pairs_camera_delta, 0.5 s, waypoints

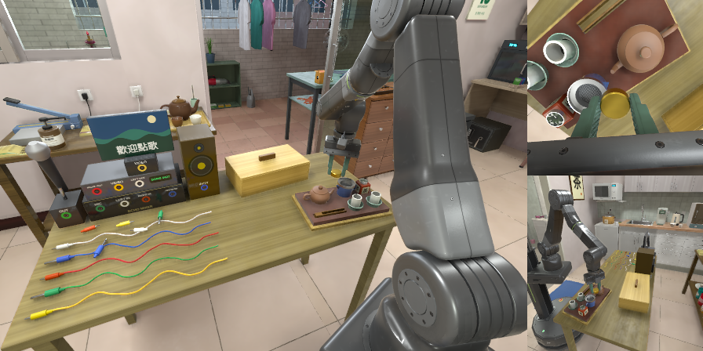R 253 -14 876, -2 84 54, -96 -16 21, 36. Base. Camera 574, 1 -84 -54

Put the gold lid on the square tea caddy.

position x=+107 y=+9 z=+21 rotation rx=-0.1 ry=+16.0 rz=+9.7 grip=-4 | base forward=+0 left=+0 turn_left=+0.0
